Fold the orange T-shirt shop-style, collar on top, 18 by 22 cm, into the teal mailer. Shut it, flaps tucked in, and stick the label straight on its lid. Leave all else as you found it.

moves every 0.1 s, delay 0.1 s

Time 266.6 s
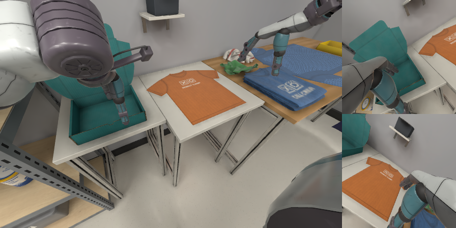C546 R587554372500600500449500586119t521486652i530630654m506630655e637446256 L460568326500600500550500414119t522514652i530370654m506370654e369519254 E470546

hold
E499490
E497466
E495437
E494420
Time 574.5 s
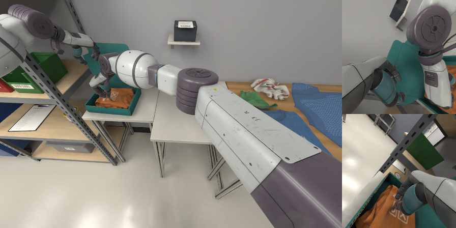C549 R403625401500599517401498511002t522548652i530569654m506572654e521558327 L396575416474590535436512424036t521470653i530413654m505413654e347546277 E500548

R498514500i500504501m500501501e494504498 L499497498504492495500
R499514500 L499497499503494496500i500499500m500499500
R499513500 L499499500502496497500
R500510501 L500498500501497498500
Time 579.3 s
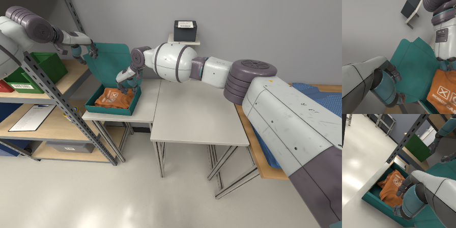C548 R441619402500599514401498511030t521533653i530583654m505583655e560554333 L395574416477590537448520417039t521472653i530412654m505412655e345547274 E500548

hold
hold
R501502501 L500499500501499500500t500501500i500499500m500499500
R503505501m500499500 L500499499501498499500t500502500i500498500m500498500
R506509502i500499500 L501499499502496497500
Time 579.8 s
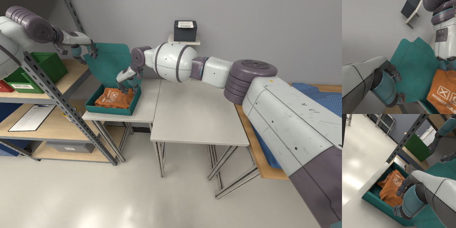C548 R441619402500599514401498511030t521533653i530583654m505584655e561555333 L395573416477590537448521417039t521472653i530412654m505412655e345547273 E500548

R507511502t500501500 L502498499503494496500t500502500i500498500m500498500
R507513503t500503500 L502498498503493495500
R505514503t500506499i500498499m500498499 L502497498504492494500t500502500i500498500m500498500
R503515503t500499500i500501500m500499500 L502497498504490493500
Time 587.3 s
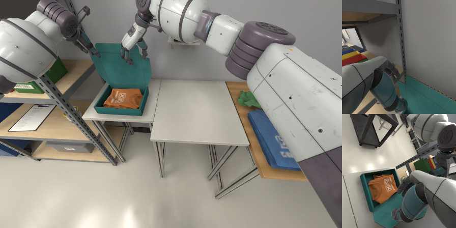C548 R458577419499593538411517457052t521522653i530595654m506595655e557533334 L397569428519590539580509440073t521488653i530395654m506395654e361562291 E500548

R500494517503493496500t500496500i500504500m500503500 L502498517496502498500
R500495516504494496500t500499500i500501500m500500499 L501499517496502498500e512492515
R499496515504495497500t501495500i500504500m500504500 L501498515497502498500
R500496514503496497500t501499500i500501500m500501500 L502499513497501498500t500501500
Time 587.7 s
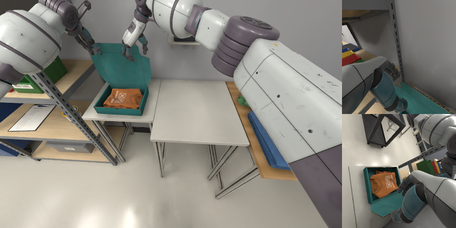C549 R458574426499591542417523449057t521519653i530598654m506597654e546530334 L397568435523592532578502437073t521489653i530395654m506395654e366560298 E500548

R500497510502497498500t500496500i500503500m500504500 L503499510498501499500
R499499507501498498500t500494500i500506500m500506500 L501499507
Rt500491500i500509500m500509500 L500500503500500500500
hold
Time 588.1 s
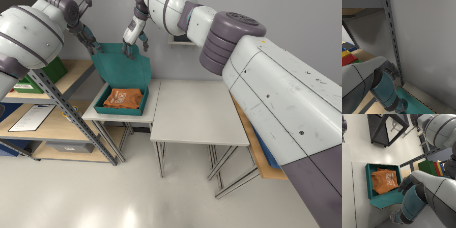C549 R458573430500590543420525446069t521514653i530603655m506603654e537528333 L398568439525592529577499436073t521489653i530395654m506395654e370558302 E500548

R501499500501500500500
hold
hold
hold
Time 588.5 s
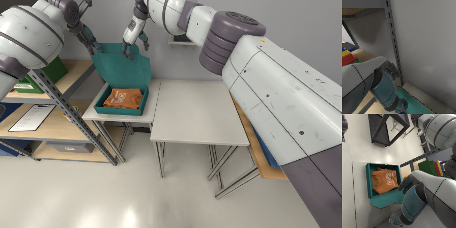C548 R458573430500590544420526446079t521509653i530608654m506608655e537528333 L398568439525592529577499436073t521489653i530395654m506395654e370558302 E500548

hold
R500503500 L500502500
R500505500 L500505500
R500508501 L500509500
R500511501 L500512501
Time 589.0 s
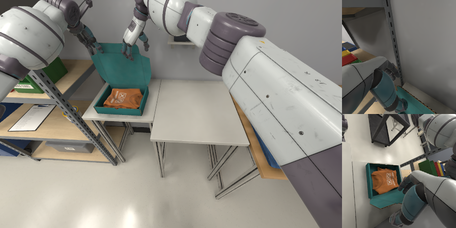C548 R458574430500590544420526446079t521509653i530608654m506608655e537528333 L398569439525592529577499436073t521489653i530395654m506395654e370558302 E500548

R500514501 L500515501
R500516501 L500517501
R500516501 L500517501
R500516500e502505501 L500517500
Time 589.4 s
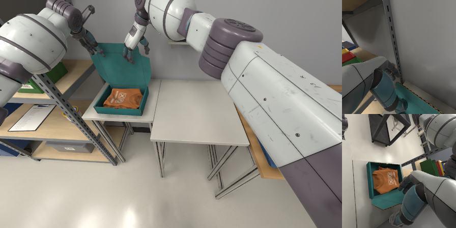C548 R458579431500590544420526446079t521509653i530608654m506608655e537531333 L398575439525592529577499436073t521489653i530395654m506395654e370561301 E500548

R500514500 L500516500
R500512500 L500514500
R500510500 L500510500
R500506501 L500507500
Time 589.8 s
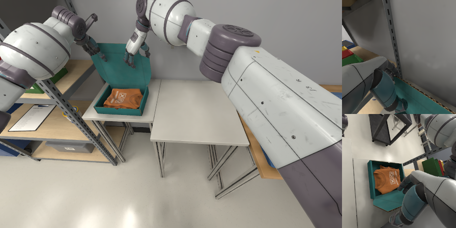C548 R458586431500590544420526446079t521509653i530608654m506608655e538534333 L398581439525592529577499436073t521489653i530395654m506395654e370564300 E500548

R500502500500502501500 L499503500500498499500
R500501499500505502500 L498500499500495497500
R502499498500509504500 L498498498500491495500e501497502
R502498497500511506500 L498497498500487494500
